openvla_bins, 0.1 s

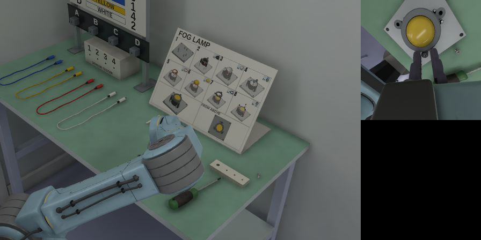R -77 127 1376, -20 50 84, 95 -13 30, 17. Base. Camera 1807, 5 -80 -60

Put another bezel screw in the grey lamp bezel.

131 125 126 123 131 132 59 128 128 128
